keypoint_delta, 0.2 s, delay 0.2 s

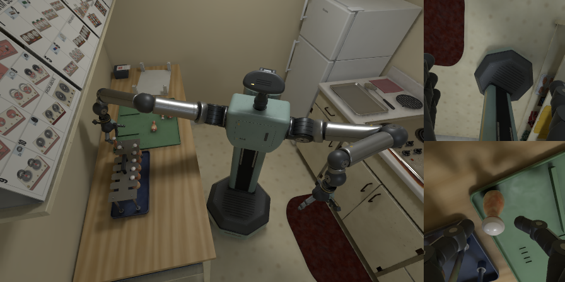R -591 1005 937, 0 100 0, 15 0 99, 46, tips 0 -33 145, 23 102 129, 0 31 146, -23 103 129. L 504 974 491, 1 100 0, -97 1 -25, 126, tips 0 76 145, 23 -74 147, 0 -74 147, -23 -74 147. Base. Camera 1106, 1 74 68, 100 -1 0

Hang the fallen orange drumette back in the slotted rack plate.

R499500499501499494501499503t500500500i500500500m500499500r500499500 L500501499 B500500500
